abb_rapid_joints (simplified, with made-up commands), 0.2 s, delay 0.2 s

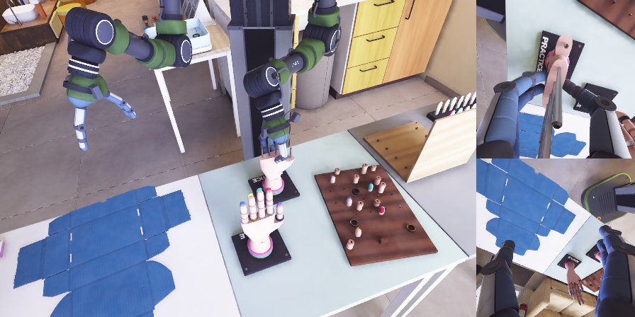R joints 3 14 115 -11 -91 -167, 562 -269 353, 0 0 -100, -94 35 0, 126, tips 0 -75 146, 12 74 147, -12 74 147. L joints -24 -10 110 -33 -84 -115, 412 132 163, -4 -4 -100, 74 67 -6, 21, tips 0 17 143, 12 -19 145, -12 -23 145. Torso joints 801. Base. Camera 1031 237 792, -67 -24 -71, -24 97 -10
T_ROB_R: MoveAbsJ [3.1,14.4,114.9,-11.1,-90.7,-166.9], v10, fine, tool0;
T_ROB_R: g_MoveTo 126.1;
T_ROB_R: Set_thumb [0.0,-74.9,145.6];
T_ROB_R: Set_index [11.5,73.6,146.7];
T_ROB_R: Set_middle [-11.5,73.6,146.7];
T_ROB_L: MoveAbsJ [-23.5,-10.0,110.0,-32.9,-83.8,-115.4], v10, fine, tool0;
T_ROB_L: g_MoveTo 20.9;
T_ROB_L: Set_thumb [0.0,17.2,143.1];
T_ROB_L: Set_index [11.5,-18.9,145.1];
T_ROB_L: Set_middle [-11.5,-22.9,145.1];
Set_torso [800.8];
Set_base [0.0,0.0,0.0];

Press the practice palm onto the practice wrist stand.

T_ROB_R: MoveAbsJ [3.2,14.4,115.2,-11.1,-91.0,-167.0], v20, fine, tool0;
T_ROB_L: MoveAbsJ [-23.8,-10.2,111.6,-32.9,-85.6,-116.0], v40, fine, tool0;
T_ROB_L: g_MoveTo 6.0;
T_ROB_L: Set_thumb [0.0,-0.9,135.9];
T_ROB_L: Set_index [11.5,-3.0,140.3];
T_ROB_L: Set_middle [-11.5,-5.9,140.2];
Set_torso [799.7];
Set_base [0.1,-0.1,0.0];
